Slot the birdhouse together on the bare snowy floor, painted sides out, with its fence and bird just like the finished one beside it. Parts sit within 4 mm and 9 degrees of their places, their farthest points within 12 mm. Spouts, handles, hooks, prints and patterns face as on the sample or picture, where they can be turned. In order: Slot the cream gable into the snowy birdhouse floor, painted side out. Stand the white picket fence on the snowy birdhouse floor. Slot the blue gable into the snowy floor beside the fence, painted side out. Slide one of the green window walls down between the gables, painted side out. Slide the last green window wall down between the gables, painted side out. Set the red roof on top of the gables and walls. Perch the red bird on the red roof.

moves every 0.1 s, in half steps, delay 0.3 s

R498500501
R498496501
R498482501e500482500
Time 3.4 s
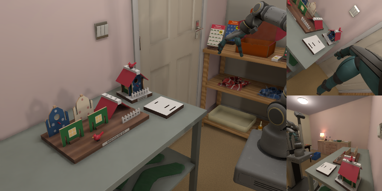C526 R598589541500600500415500553081t513490603i518589604m503590605e633555454

R499464503e500464500
R499444503e500448500
R499432503e499442503
R498432501e499440503
R498436501e500440500
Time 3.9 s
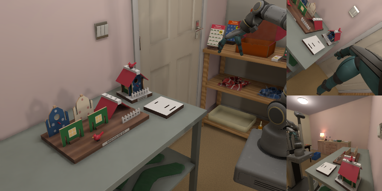C526 R597587541500600500415500553081t513490603i518589604m503590605e633554454

R498438501e500440500
R501440502e500440500
R501444502e500440500
R499456503e501444497
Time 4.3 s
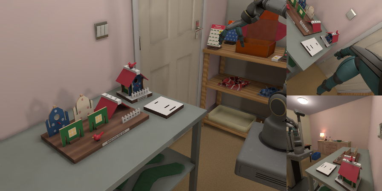C526 R597577541500600500415500553081t513490603i518589604m503590605e633545454

hold
R498488501
hold
hold
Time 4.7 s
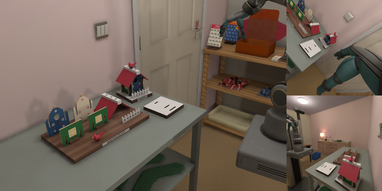C526 R598569541500600500415500553081t513490603i518589604m503590605e633536454

hold
B501501500
B506505497
B516513493
B527521488
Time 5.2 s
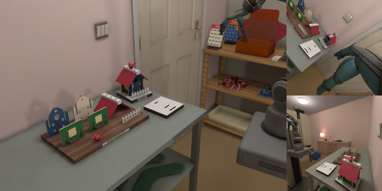C526 R598567541500600500415500553081t513490603i518589604m503590605e633533453

B536528484
B543534481
B549538479
B553541477
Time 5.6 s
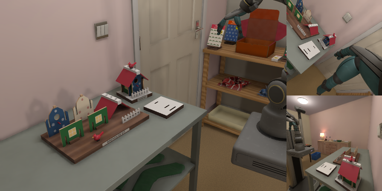C526 R592567541500600500416500554081t513490603i518589604m503590605e626533453

B554541476
B552541477
B549538479
B544534481
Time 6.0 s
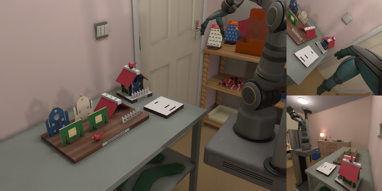C526 R573567541500600500419500559081t513490603i518589604m503590605e601533451

B537529483
B528522487
B518514492
B508506497
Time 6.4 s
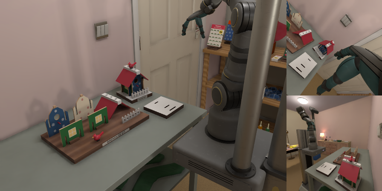C526 R552567542500600500423500564081t513490603i518589604m503590605e576533451

hold
hold
hold
hold
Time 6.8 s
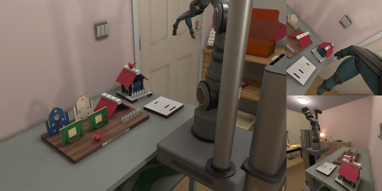C526 R544567544500600500425500566081t513490603i518589604m503590605e565533452

R487504500t500502501i500498501m500497500
R477510498t500508501i500492501m500492500
R457518494498500501500t500511501i500489501m500488500
R440526492t500512500i500488500m500488500
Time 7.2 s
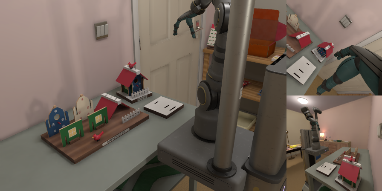C526 R545567544500600500425500566081t513490603i518589604m503590605e565533452

R419534489497500504500t500512500i500489500m500488500
R403540485t500512500i500489500m500488500
R385548483497500504500t500514500i500488500m500488500
R372554480497500504500t500513500i500489500m500488500
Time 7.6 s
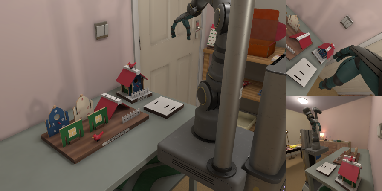C526 R540569543500600499425500566065t513500605i518577606m503578605e565533451

R362560479496500504500t500503500i500498500m500499500
R358562479t501516497i500489498m500494499
R357564477496500506500t500502500i500496500m500496500
R357566477496502506500t500502500m500495500
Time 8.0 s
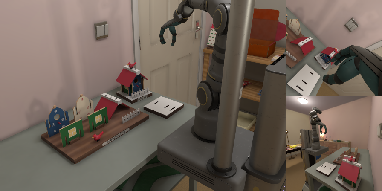C526 R524576541498600498425500566036t513515605i518563606m503564605e565533451

R357566477496502506500t501511497i500492498m500495499
R357566477496500506500t500499500i500501500m500499500
R357564477496500506500i500502500
R357566477495500507500
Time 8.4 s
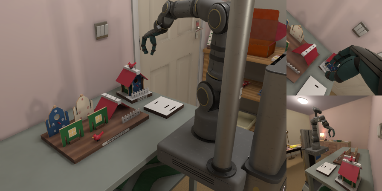C526 R502585538496600496425500566024t513522604i518558605m503559605e562533455

R357564477495500507500
R357564477495500507500
R355562478495500509500
R355562478495502509500
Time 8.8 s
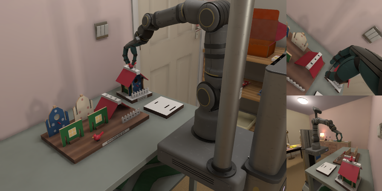C526 R484594535494600494425499567021t513523604i518557605m503557605e556533464

R355562478495502509500
R356560479495502507500
R362556479496500506500
R370554481496500506500
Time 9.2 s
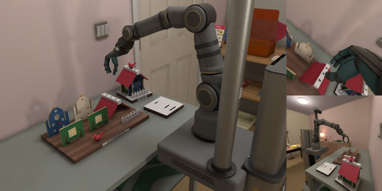C526 R459605531490599491426499567024t513521604i518558605m503557605e545537475

R387550484
R407546488498502505500
R438542492
R464538495
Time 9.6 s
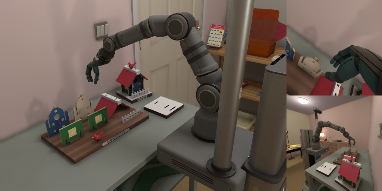C526 R440613528487599489426498567024t513521604i518558605m503557605e531545482

R484528499
hold
hold
R501500502
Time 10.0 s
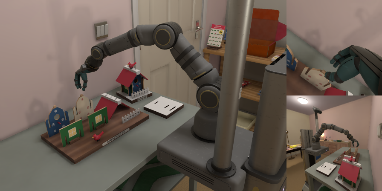C526 R425621526485598487426497568024t513521604i518558605m503557605e521553483

hold
hold
hold
hold
R502498504
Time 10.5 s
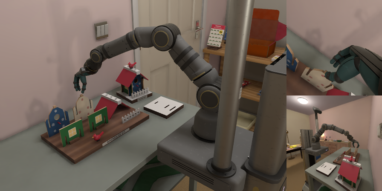C526 R425623526485598488427497568024t513521604i518558605m503557605e520554483

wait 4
R502512499
R503526496
R503542496
R502552499
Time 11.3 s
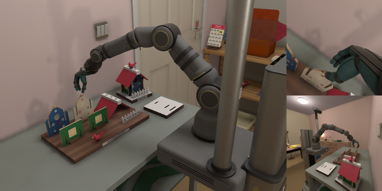C526 R425623526485598488427497568024t513521604i518558605m503557605e520554484

R502550499
R501542502
R501526502
hold
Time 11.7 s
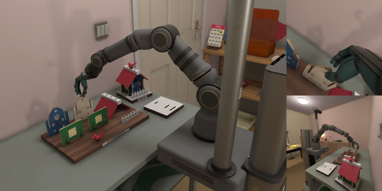C526 R425629526485598488427497568024t513521604i518558605m503557605e519555484

hold
hold
R502500499
hold
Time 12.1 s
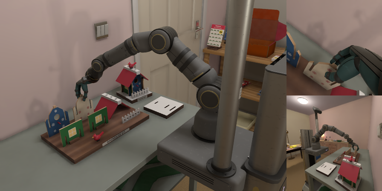C526 R425633526485598488426497568024t513521604i518558605m503557605e518557484

hold
Rt500505500i500496500m500495500
Rt500506501i501496501m500494499
Rt500506500i501496500m500494498
Rt501507500i500494499m500493498
Rt501509499i500493499m500494499
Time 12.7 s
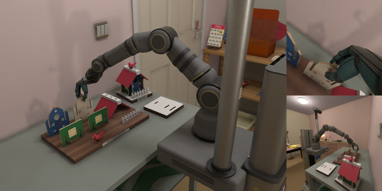C526 R425633525485598488427497568020t513523604i518556605m503555605e518557484

Rt501509499m500494499
Rt501508498i499494498m500494498
Rt501511497i499493498m500493497
Rt501514495i499492497m501493496
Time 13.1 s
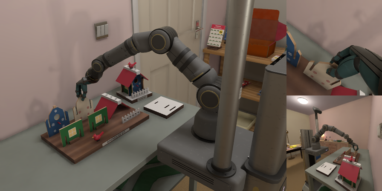C526 R425633525485598488427497568006t513530604i518550605m503548603e518557484

Ri499492497m501492496
Rt500515495
Rt500515494
Rt500516494i500492497
hold
R501498502
R501488502
R501474502
R504454503500502500500
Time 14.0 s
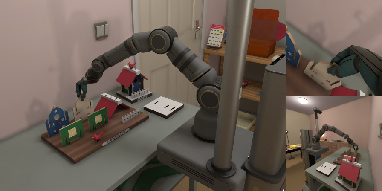C526 R425633525485598488426497568001t513533605i518547604m504546603e518557484

R506442504500506500500
R513438505500516500500
R521442507500528500500
R530448512500538500500
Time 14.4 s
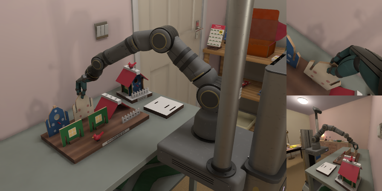C526 R425629526485598488427497568001t513533605i518547604m504546603e519556484

R537454515500546500500
R540456518498550501500
R543458519500554500500
R545460518500554500500
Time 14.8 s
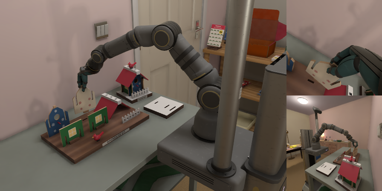C526 R428621527483598490437497577001t513533605i518547604m504546603e520551479

R545464518500554500500
R545466520500554500500
R546468522500554500500
R548472521499554498500
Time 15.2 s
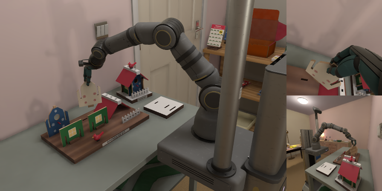C526 R433616529481598494457497590001t513533605i518547604m504546603e521548472

R548472521499554498500
R550474520499554498500
R551476522500554500500
R551478522500554500500
